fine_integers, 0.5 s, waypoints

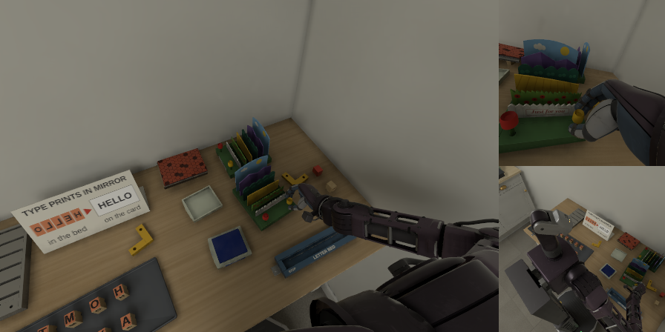R 412 -274 54, 29 41 -87, 94 -31 17, 22, tips 13 22 105, 20 57 106, 6 57 105, -8 34 55, -18 33 49. Base. Camera 120 -30 702, 57 -22 -79, -36 -93 0
41210,-27425,5449,-23071,-17492,-7382,2200,1275,2209,10456,2010,5685,10568,552,5651,10502,-828,3358,5454,-1786,3286,4935,0,0,0

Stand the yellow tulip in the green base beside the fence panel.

40306,-28697,8256,-23072,-17492,-7381,2190,1291,2180,10454,2006,5679,10570,549,5596,10498,-831,3368,5474,-1831,3276,4910,2,-3,-1
